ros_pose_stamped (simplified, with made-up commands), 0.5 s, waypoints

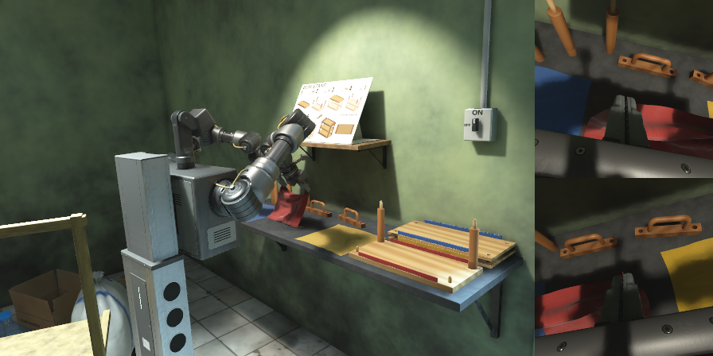R 638 -54 972, 65 -10 -75, -16 -99 0, 2. L 664 112 973, 65 -10 -75, -16 -99 0, 2. Base. Camera -683 -1139 1368, 69 70 -19, 70 -71 -6
right_pose: {position: {x: 0.6379, y: -0.0536, z: 0.9719}, orientation: {x: 0.933, y: -0.074, z: 0.350, w: 0.028}}
right_gripper: {position: 0.0019}
left_pose: {position: {x: 0.6641, y: 0.1118, z: 0.9731}, orientation: {x: 0.933, y: -0.074, z: 0.351, w: 0.026}}
left_gripper: {position: 0.0019}
base: {forward: 0.0000, left: 0.0000, turn_left: 0.000}

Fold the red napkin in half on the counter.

right_pose: {position: {x: 0.6340, y: -0.0521, z: 1.0210}, orientation: {x: 0.928, y: -0.073, z: 0.364, w: 0.028}}
right_gripper: {position: 0.0012}
left_pose: {position: {x: 0.6603, y: 0.1123, z: 1.0224}, orientation: {x: 0.927, y: -0.074, z: 0.368, w: 0.027}}
left_gripper: {position: 0.0000}
base: {forward: -0.0002, left: 0.0000, turn_left: 0.000}
